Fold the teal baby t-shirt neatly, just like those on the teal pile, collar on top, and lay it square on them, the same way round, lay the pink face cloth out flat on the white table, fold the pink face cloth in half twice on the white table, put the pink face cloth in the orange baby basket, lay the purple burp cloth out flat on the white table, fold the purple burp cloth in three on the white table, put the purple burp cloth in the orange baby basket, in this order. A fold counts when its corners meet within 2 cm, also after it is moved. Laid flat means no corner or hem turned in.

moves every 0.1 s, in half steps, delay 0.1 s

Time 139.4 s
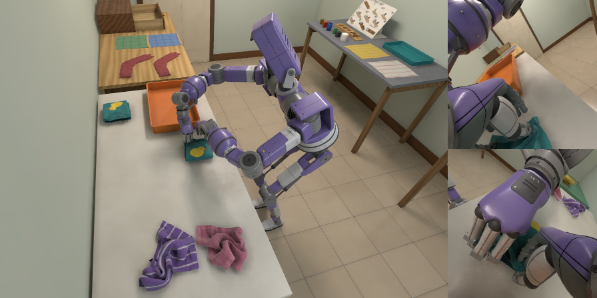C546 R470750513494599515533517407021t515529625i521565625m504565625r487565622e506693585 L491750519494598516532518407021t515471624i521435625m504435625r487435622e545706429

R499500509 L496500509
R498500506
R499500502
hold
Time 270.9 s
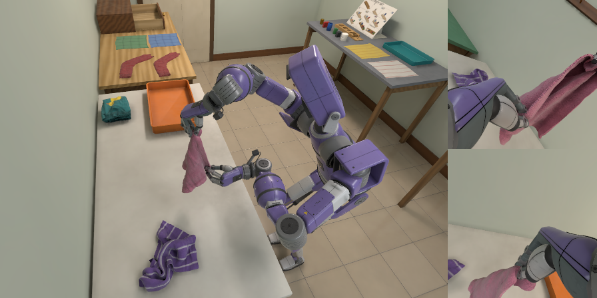C546 R486655418496600501404496526000t510537625i521549625m508553627r488547622e538635477 L501705421411507545546500589000t513460625i521448626m502452626r487454622e573701351

R502500501500494500500 L501496477505526508500
R502500501500494500500 L501496472505528508500
R499498502500492500500 L500496471505528508500
R499498502500492500500 L500496471504528505500
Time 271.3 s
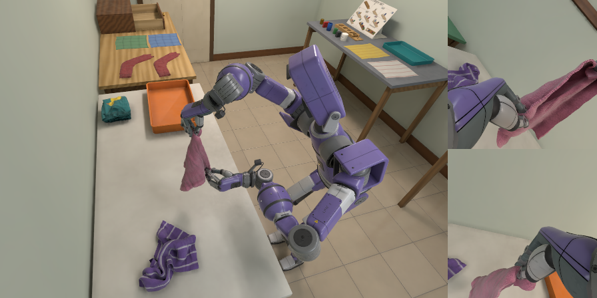C546 R487655418496600501403496522000t510537625i521549625m508553627r488547622e538634478 L501704416420501560560500580000t513459625i521448626m502452626r487454622e582700341

R499500502500492500500 L500494471502528504500
R501500503501492498500 L499492473502528504500
R501500503501490498500 L499494473503528502500
R499500502500490500500 L499494473502526501500
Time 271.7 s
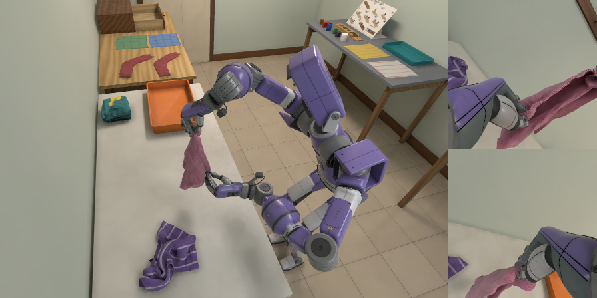C546 R486655418496600501401496516000t510537625i521549625m508553627r488547622e537635480 L502703411434497575575501566000t513459625i521448626m502452626r487454622e593697332

R499500502500490500500 L500492474500526500500
R501498503500492500500 L499492476500526500500
R499498504500490500500 L497492475500526500500
R498500503500490500500 L498490477500526500500
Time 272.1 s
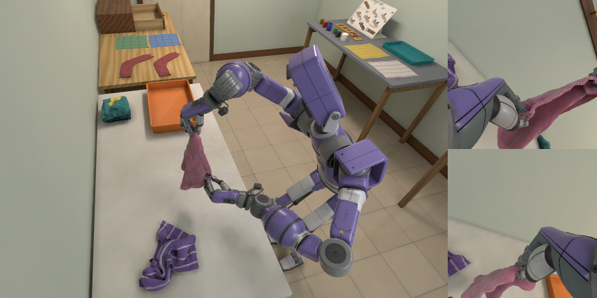C546 R486655419496600501400496509000t510537625i521549625m508553627r488547622e537635482 L502701406449496586586500551000t513459625i521448626m502452626r487454622e600694328

R498502503500490500500 L497488479497528501500
R501502503499488502500 L497488479494528501500
R499502504499488502500 L496490476490526501500
R497504505499486502500 L496488473488524500500e505576529
